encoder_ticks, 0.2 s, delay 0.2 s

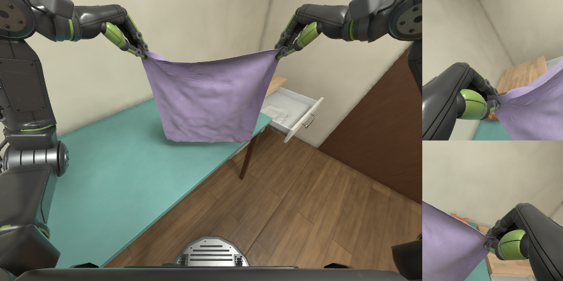R joints 86 56 -44 111 75 -66 33, 520 -179 1243, 43 36 -83, 78 31 54, 0, tips 15 42 125, 21 53 126, 4 48 126, -12 47 122, -27 49 109. L joints 70 37 -16 110 62 -87 24, 522 180 1242, 43 -36 -83, -78 31 -54, 0, tips 14 -43 124, 21 -52 126, 3 -49 127, -13 -47 122, -28 -49 110. Torso joints 396. Base. Head 0 48. Camera 102 0 1363, 67 0 -74, 0 -100 0
3022,2682,1550,3308,2898,1296,2423,0,15,42,125,21,53,126,4,48,126,-12,47,122,-27,49,109,2846,2469,1871,3302,2759,1055,2322,0,14,-43,124,21,-52,126,3,-49,127,-13,-47,122,-28,-49,110,396,0,0,2048,2049,2593

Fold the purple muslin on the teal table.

3023,2683,1550,3308,2898,1296,2423,0,17,61,117,20,40,121,4,43,123,-12,47,121,-27,49,109,2846,2469,1871,3303,2759,1055,2322,0,17,-61,117,20,-39,121,4,-43,123,-13,-47,122,-28,-49,109,396,15,52,1908,2049,2594
